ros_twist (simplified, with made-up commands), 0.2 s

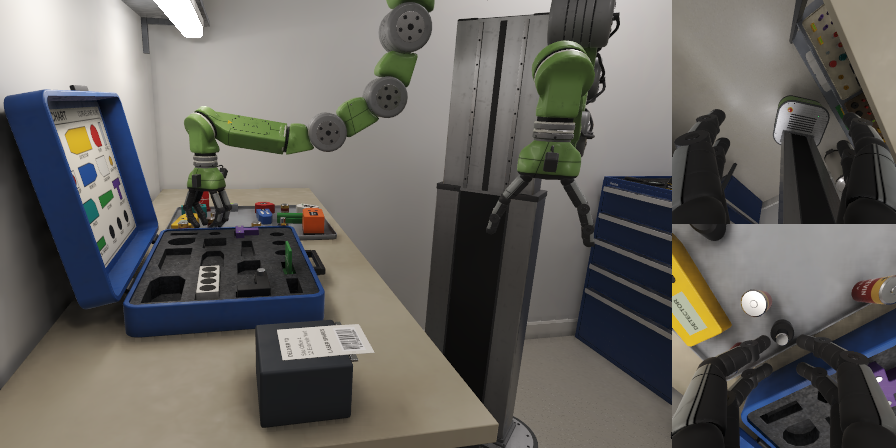R 414 -566 905, 0 0 -100, -30 95 0, 28, tips 18 -22 146, 18 22 146, -18 22 146, -18 -22 146. L 370 229 1026, 0 0 -100, 19 -98 0, 126, tips 18 74 147, 18 -74 147, -18 -74 147, -18 74 147. Base. Camera 1179 376 1225, -79 -55 -26, -58 82 3

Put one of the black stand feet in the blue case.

right_twist: {linear: {x: 0.002, y: 0.003, z: -0.049}, angular: {x: 0.00, y: 0.00, z: 0.00}}
right_gripper: {position: 0.028}
right_thumb: {thumb_x: 0.000, thumb_y: 0.000, thumb_z: 0.000}
right_index: {index_x: 0.000, index_y: 0.000, index_z: 0.000}
right_middle: {middle_x: 0.000, middle_y: 0.000, middle_z: 0.000}
right_ring: {ring_x: 0.000, ring_y: 0.000, ring_z: 0.000}
left_twist: {linear: {x: 0.000, y: 0.000, z: 0.000}, angular: {x: 0.00, y: 0.00, z: 0.00}}
left_gripper: {position: 0.126}
left_thumb: {thumb_x: 0.000, thumb_y: 0.000, thumb_z: 0.000}
left_index: {index_x: 0.000, index_y: 0.000, index_z: 0.000}
left_middle: {middle_x: 0.000, middle_y: 0.000, middle_z: 0.000}
left_ring: {ring_x: 0.000, ring_y: 0.000, ring_z: 0.000}
cmd_vel: {linear: {x: 0.000, y: 0.000}, angular: {z: 0.00}}
